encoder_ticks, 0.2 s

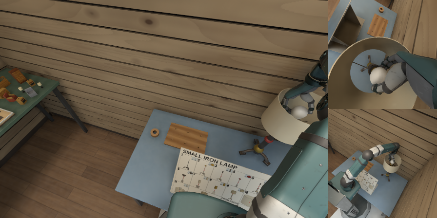R joints 20 39 67 74 -85, 592 -223 1169, -25 -55 -80, 32 73 -60, 51, tips 15 11 124, 24 77 125, 7 78 125. Torso joints 742. Base. Camera 13 198 1692, 60 20 -78, 32 -95 0
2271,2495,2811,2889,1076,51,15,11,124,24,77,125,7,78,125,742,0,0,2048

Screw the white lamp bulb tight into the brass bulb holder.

2287,2532,2748,2915,1379,37,16,22,123,23,70,124,7,70,123,742,0,0,2048
